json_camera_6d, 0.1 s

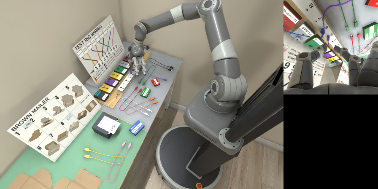R -68 -214 1200, -26 71 66, 49 68 -54, 20, tips 0 -23 176, 30 124 157, 0 20 178, -30 125 157. Base. Camera 1777, 0 -58 -82
{"arm": {"position": [-0.068, -0.214, 1.200], "rotation": [0.833, -0.178, 0.523, 0.487, 0.684, -0.543], "gripper": 0.020, "thumb": [0.000, -0.023, 0.176], "index": [0.030, 0.124, 0.157], "middle": [0.000, 0.020, 0.178], "ring": [-0.030, 0.125, 0.157]}, "base": [0.000, 0.000, 0.000]}

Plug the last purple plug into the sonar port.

{"arm": {"position": [-0.024, -0.217, 1.180], "rotation": [0.914, -0.172, 0.368, 0.367, 0.738, -0.566], "gripper": 0.018, "thumb": [0.000, -0.022, 0.176], "index": [0.030, 0.124, 0.158], "middle": [0.000, 0.020, 0.178], "ring": [-0.030, 0.125, 0.157]}, "base": [0.000, 0.000, 0.000]}
